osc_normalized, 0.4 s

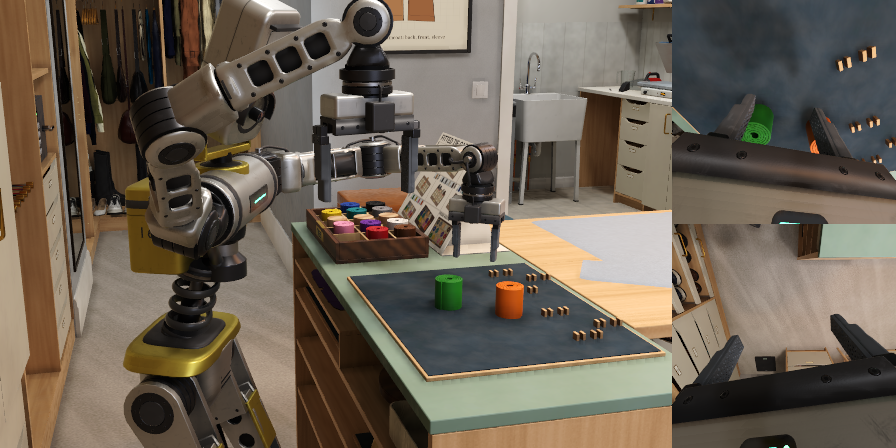R 378 -413 391, 0 0 -100, 81 59 0, 110. L 510 275 110, -1 0 -100, 97 -23 -1, 70. Base. Camera 532 -1431 602, -18 95 -24, 98 19 -1

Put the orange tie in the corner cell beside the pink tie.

[0.000, 0.000, 0.000, 0.000, 0.000, 0.000, -1.00, 0.362, -0.431, -0.001, 0.000, 0.000, 0.000, -0.26, 0.000, 0.000, 0.000]
